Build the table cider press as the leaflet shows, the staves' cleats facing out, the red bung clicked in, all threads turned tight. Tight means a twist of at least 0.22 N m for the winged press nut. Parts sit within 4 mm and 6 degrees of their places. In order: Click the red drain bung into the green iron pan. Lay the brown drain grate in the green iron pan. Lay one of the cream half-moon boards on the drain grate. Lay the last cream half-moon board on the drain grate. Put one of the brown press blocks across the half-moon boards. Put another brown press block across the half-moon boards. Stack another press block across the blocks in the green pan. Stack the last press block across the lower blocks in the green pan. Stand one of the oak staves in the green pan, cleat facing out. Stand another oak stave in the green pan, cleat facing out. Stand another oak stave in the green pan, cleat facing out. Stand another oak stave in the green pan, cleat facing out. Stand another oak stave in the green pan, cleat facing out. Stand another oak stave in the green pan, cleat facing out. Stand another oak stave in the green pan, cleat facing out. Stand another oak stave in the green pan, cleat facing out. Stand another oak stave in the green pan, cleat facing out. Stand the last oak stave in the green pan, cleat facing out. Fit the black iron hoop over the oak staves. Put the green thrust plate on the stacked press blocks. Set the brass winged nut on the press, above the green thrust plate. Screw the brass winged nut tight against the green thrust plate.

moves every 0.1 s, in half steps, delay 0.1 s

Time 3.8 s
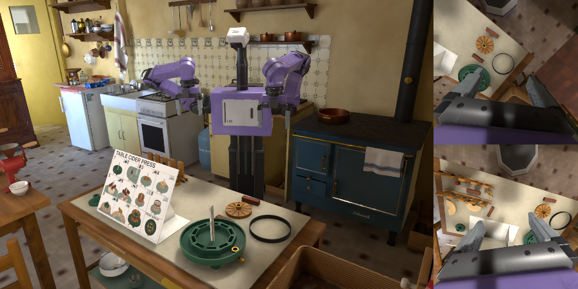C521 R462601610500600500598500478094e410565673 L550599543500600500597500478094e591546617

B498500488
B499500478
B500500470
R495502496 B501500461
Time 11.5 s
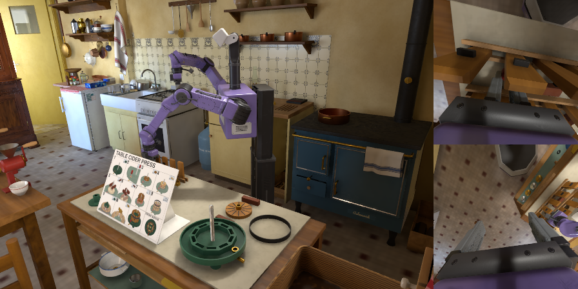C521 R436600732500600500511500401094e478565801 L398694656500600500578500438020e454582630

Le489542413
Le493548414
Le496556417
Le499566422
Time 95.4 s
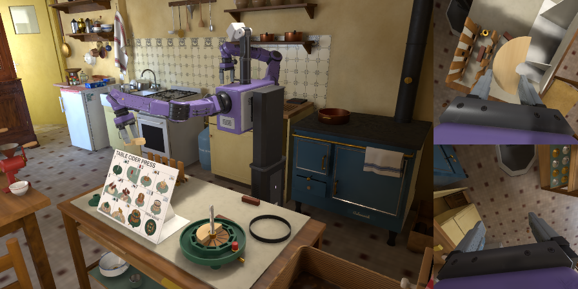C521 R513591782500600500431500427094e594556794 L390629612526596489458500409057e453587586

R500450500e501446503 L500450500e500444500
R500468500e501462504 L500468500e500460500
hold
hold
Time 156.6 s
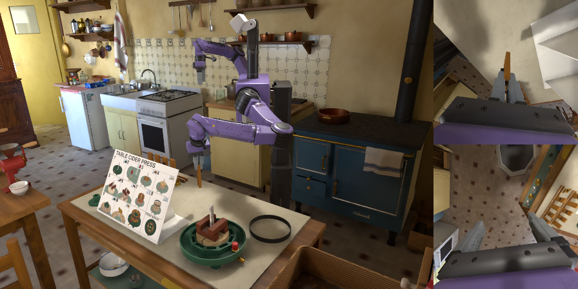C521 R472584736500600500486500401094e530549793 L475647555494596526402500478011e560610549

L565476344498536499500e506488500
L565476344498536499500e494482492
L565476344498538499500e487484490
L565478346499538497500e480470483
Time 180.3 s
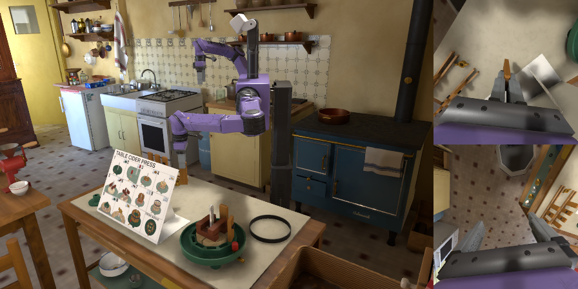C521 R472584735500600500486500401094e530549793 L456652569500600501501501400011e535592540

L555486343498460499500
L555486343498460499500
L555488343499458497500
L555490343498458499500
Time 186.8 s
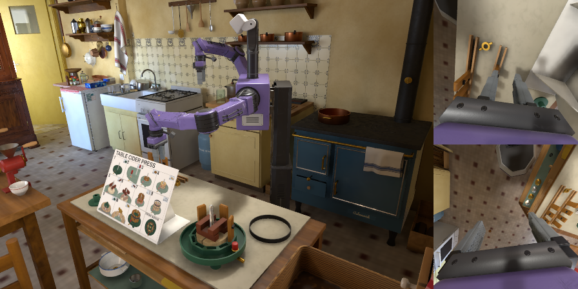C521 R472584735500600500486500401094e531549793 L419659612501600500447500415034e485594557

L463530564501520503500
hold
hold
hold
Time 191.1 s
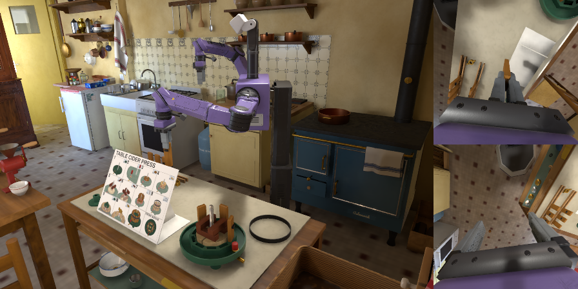C521 R472584735500600500486500401094e530549793 L442622564500600500458500409011e521589541

L565412365500484500500
L568424362498484499500
Re501500498 L570436356498484499500e551486499
L574458351498482499500e552476502
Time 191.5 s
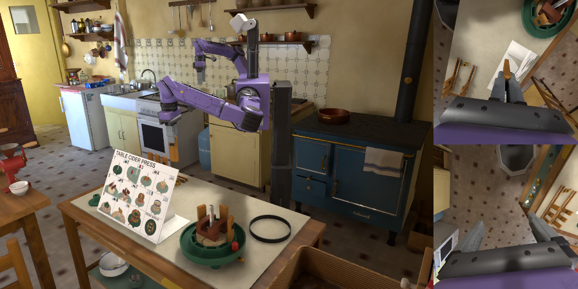C521 R472584735500600500486500401094e531549793 L452609543499600501466501406011e530588540

L575474347498482499500e556474503
L577486346498482499500e547474504
L578492344498482499500e536476505
L578496344498482499500e516482501
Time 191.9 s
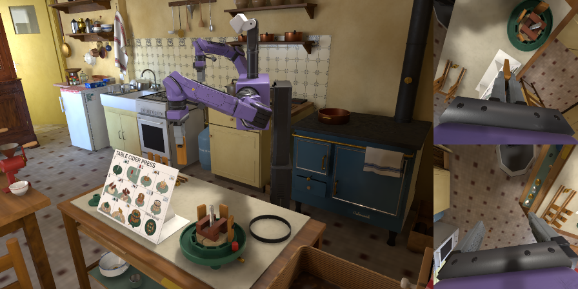C521 R472584735500600500486500401094e531549793 L463605519500600501475501403011e537584541

L576496344498482499500e500484500
L576494344498482499500e485490502
L576500344498482499500
L574512351498482499500
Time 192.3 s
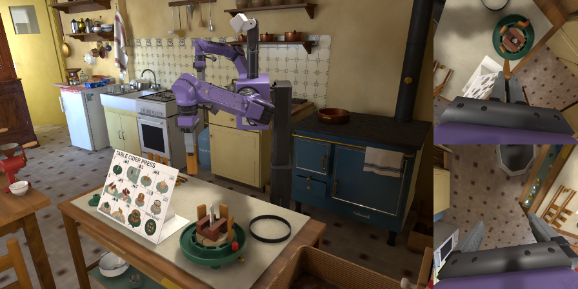C521 R472584735500600500486500401094e531549793 L475604495500600501485501401011e536582541

L567532366498484499500
L551570405499488497500
L531604442
L515626473
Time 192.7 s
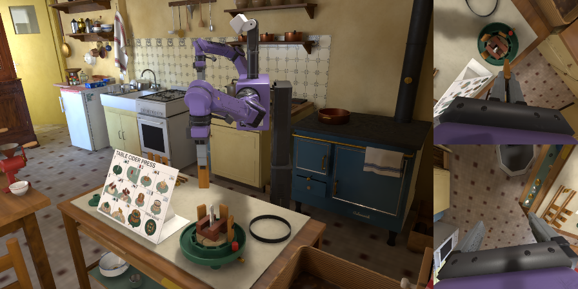C521 R472584735500600500486500401094e531549793 L485610475499600501493501400011e528585540

L507636490
L505640497
L504642499
L502642501
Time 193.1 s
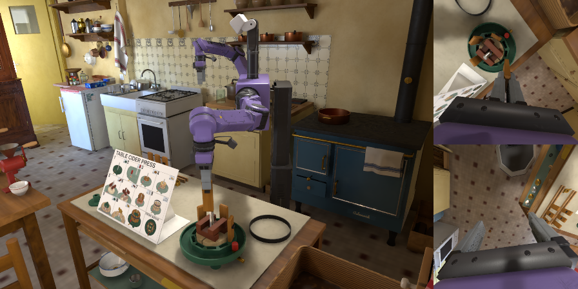C521 R472584736500600500486500401094e531549793 L486631473501600500494500400011e535588540

L500638500
L502626501
L502610501
L502574501
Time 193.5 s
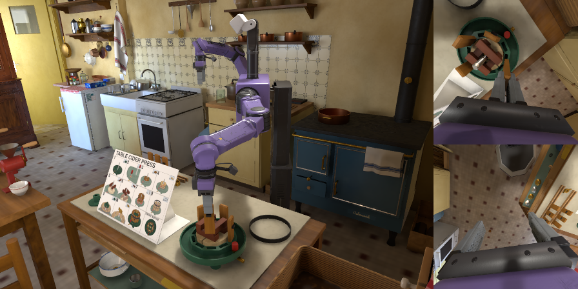C521 R472584735500600500486500401094e531549793 L486650473501600500494501400011e535590540

hold
hold
hold
hold
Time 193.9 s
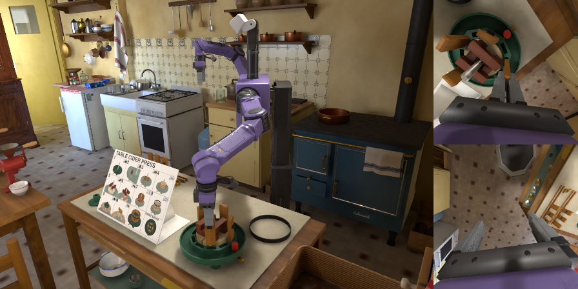C521 R472584735500600500486500401094e531549793 L486659473500600500494500400011e534592540

L502512501499498502500
L502526501
L502538501
L500542500
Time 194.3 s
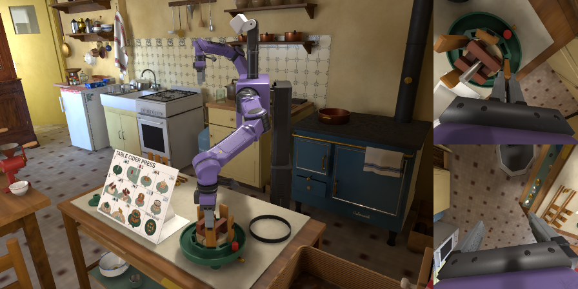C521 R472584735500600500486500401094e531549793 L486662473500600500495500400011e535592540

L500536500
L500528500
L500516500
L500508500
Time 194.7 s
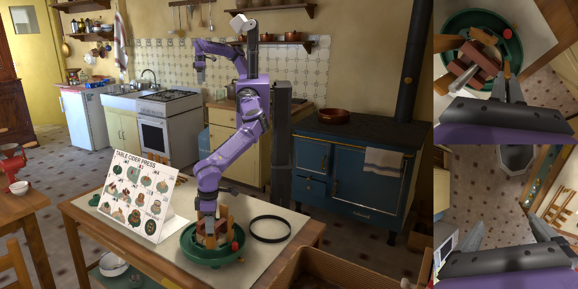C521 R472584735500600500486500401094e531549793 L486668473499600500495500400011e533593540

hold
hold
hold
L500500500500500500511
hold
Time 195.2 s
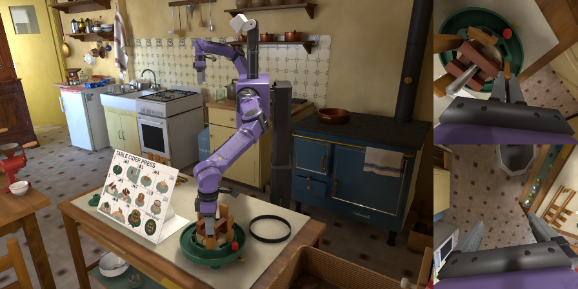C521 R472584735500600500486500401094e531549793 L486668473499600500495500400016e532593540

hold
hold
hold
hold
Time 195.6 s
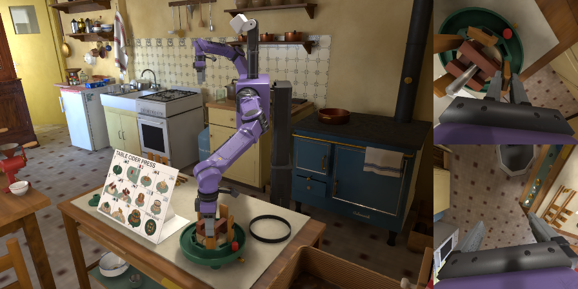C521 R472584735500600500486500401094e531549793 L486668473499600500495500400022e532593540

hold
L499466502
L499430502500500500512
L500394500
L502376501
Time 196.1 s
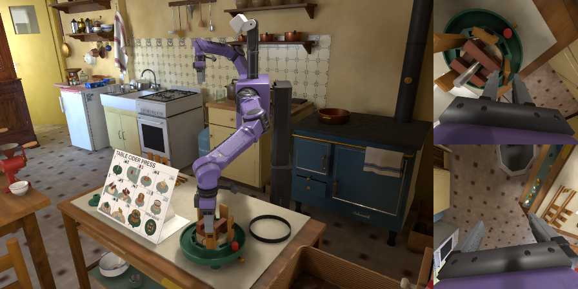C521 R472584735500600500486500401094e531549793 L486663473499600500495500400034e534592540

L502366501
L501362503
L495364511500506500500
L487372527500516500500
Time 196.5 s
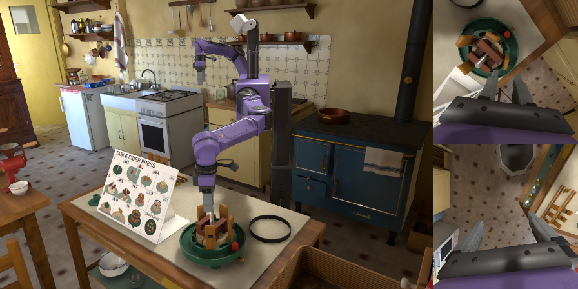C521 R472584735500600500486500401094e531549793 L486642473499600500495500400034e537589540

L469404566500536500500
L453440603499556497500
L439472634501572498500e544504505
L432490651501580498500e538510506
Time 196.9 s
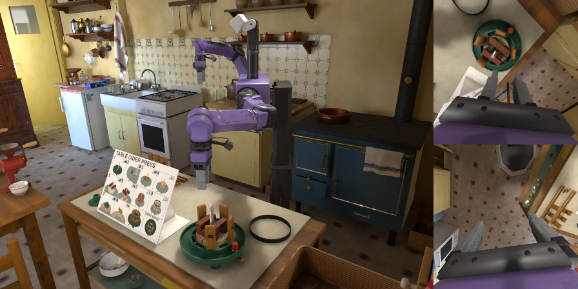C521 R472584735500600500486500401094e531549793 L481627483499600499475499403034e540587541

L430498656503584499500
L430502658503586499500
L430504658503586499500
L429504660502586501500
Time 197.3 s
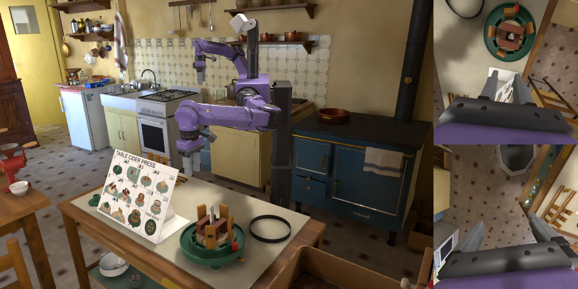C521 R472584735500600500486500401094e531549793 L469626510500600499432499427034e545588542

L429504660502584501500
L429504660502584501500
L430508658503584499500
L428514658503584499500
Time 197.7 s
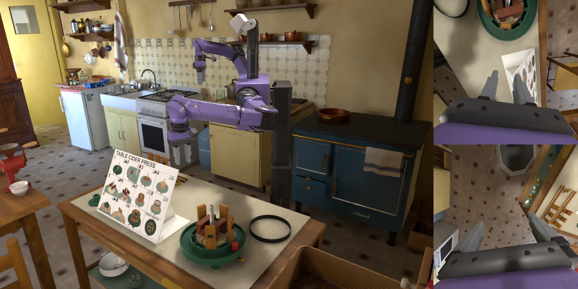C521 R472584735500600500486500401094e531549793 L459627532499600499409499459034e542589541

L428522656503584499500
L431530654503584499500
L432536653502582501500
L432540653502582501500
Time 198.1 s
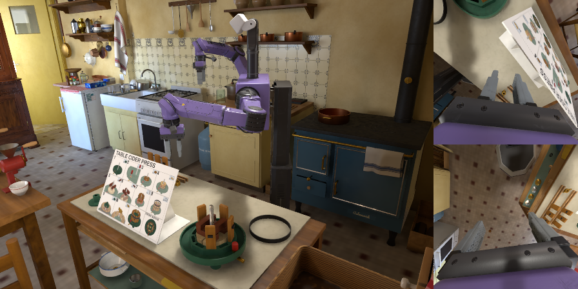C521 R472584735500600500486500401094e531549793 L446631559500600500400500509034e527589540

L432542653502582501500
L432544651502582501500
L432544651502582501500
L432544651502580501500
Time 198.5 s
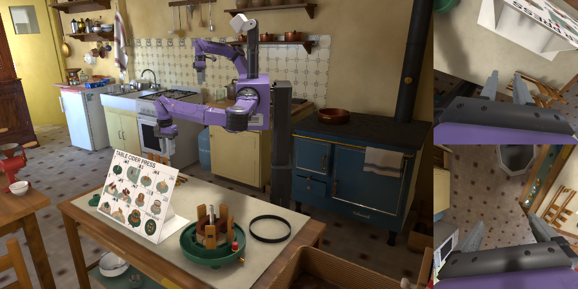C521 R472584735500600500486500401094e531549793 L436638582501600500414500551034e510589543

L432544651502580501500
Re502500501 L432544651501580503500e377514566
L432544651501582503500e379522578
L432546653501582503500
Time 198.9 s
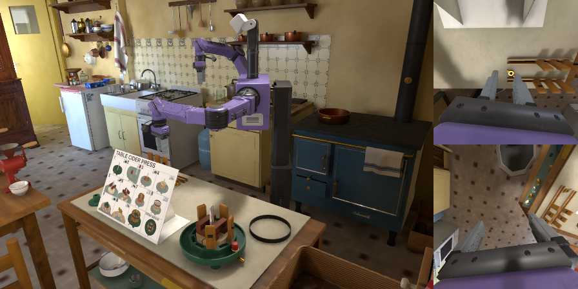C521 R472584735500600500486500401094e531549793 L426644603501600500440500580034e495589550

L432546653502580501500
L432546653502580501500
L432544651500580500500e406534621
L432544651501582503500e415538631
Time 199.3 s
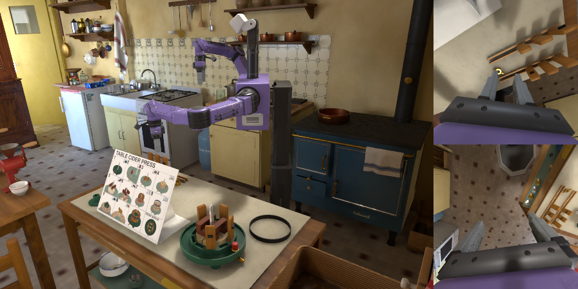C521 R472584735500600500486500401094e531549793 L416651626501600500479500598034e476593565

L432544651501582503500e427542641
L432544653501580503500e437538654
L432544651501580503500e448536668
L433544649501578503500e463530679
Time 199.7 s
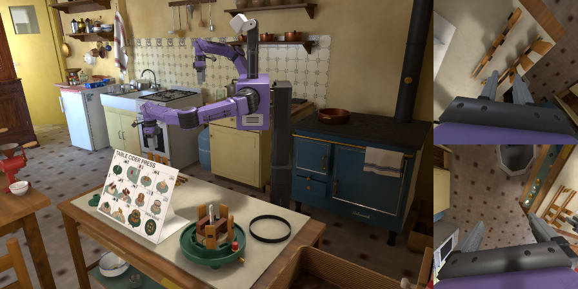C521 R472584735500600500486500401094e531549793 L403658653501600500528500596034e462600593

L440540632501572503500e480520672
L451534610501560503500e495516658
L469522572501540503500
hold
